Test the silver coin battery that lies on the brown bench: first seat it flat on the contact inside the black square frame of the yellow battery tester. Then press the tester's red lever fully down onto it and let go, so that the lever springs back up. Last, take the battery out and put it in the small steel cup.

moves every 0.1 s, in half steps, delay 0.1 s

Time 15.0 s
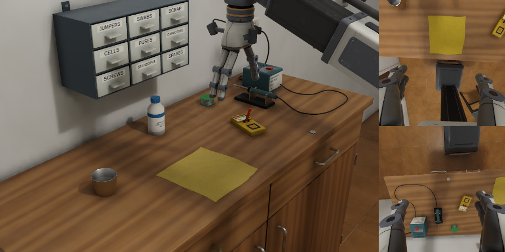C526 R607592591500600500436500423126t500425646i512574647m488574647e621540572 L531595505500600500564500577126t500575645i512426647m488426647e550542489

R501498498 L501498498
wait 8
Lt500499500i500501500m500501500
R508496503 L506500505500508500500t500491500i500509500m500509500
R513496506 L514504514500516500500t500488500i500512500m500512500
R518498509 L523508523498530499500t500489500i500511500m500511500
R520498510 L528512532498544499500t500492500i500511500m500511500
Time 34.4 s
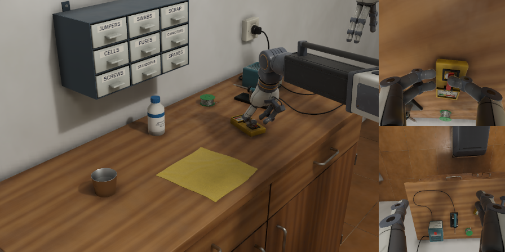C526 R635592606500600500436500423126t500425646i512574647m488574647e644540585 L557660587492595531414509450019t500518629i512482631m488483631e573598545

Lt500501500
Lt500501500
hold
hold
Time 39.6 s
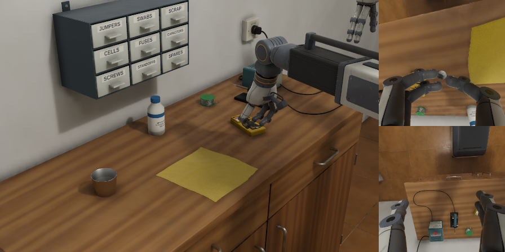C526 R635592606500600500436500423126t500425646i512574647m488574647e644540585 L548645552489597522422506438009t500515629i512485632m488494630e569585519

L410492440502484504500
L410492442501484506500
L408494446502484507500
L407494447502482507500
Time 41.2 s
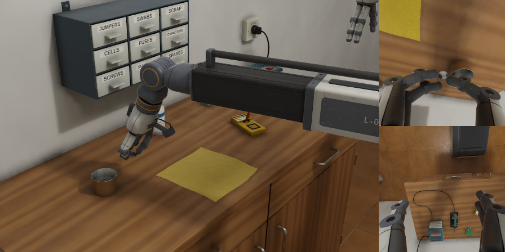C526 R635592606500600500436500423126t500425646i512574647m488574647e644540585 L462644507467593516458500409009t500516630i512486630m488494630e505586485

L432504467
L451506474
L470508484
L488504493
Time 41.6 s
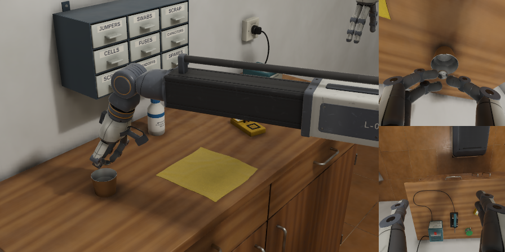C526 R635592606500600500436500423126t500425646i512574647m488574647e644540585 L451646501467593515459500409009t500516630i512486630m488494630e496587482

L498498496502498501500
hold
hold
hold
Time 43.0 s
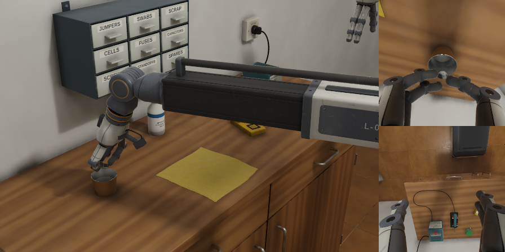C526 R635592606500600500436500423126t500425646i512574647m488574647e644540585 L451649501467593515459500409009t500516630i512486631m488494630e495590481

L502520497
L502514497
hold
L501498498
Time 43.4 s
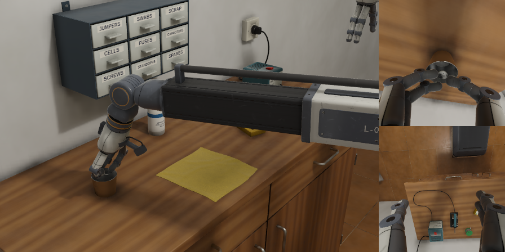C526 R635592606500600500436500423126t500425646i512574647m488574647e644540585 L451653501467593514459500409009t500516630i512486631m488494630e494592482

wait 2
Lt500499499i500502499
L501494498t500501500i500501500
L501490498t500502500i500498500m500498500
L501488498t500503500i500497500m500497500
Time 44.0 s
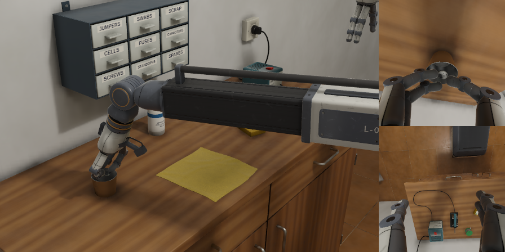C526 R635592606500600500436500423126t500425646i512574647m488574647e644540585 L451652501467593514459500409010t500516630i512486631m488494630e494592482

L503482500t500506500i500493500m500490500
L503472500t500512500i500486500m500481501
L505456497t500515500i500484501m500480501
L508442496t500511500i500489500m500483501
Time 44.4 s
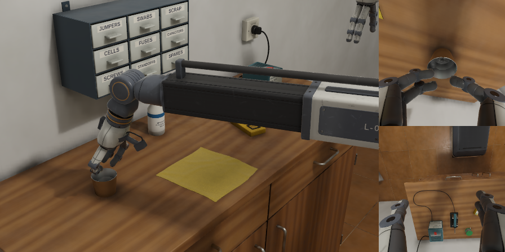C526 R635592606500600500436500423126t500425646i512574647m488574647e644540585 L452647500467593514459500409035t500527630i512474631m488478630e495587481

L512438494
L513442493i500498499
L512452494
L509466495
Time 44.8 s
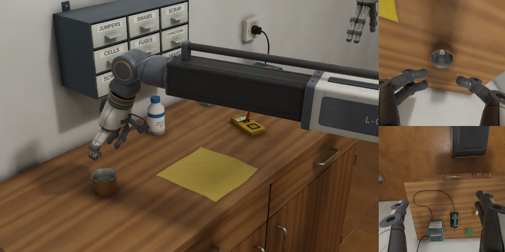C526 R635592606500600500436500423126t500425646i512574647m488574647e644540585 L454635499467593514459500409048t500533630i512468631m488468631e497577480

L505482497
L502492497
Lt500500499
hold
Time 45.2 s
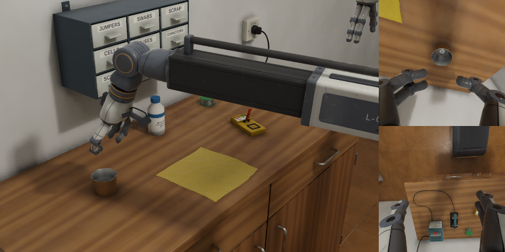C526 R635592606500600500436500423126t500425646i512574647m488574647e644540585 L454633499467593514459500409048t500533630i512468631m488468631e498576480

hold
hold
hold
hold
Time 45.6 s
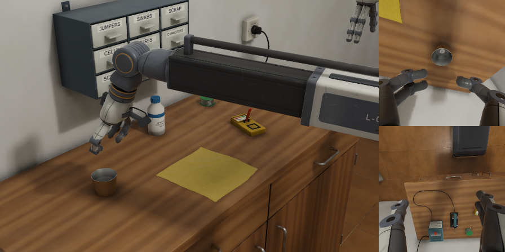C526 R635592606500600500436500423126t500425646i512574647m488574647e644540585 L454633499467593514459500409048t500533629i512468631m488468631e498576480

hold
hold
hold
hold
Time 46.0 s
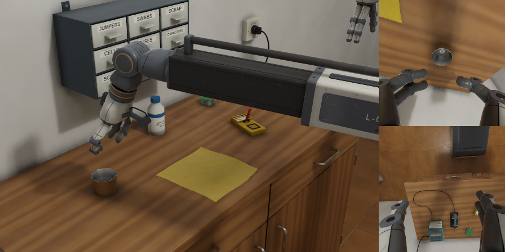C526 R635592606500600500436500423126t500425646i512574647m488574647e644540585 L454633499467593514459500409048t500533629i512468631m488468631e498576480

done
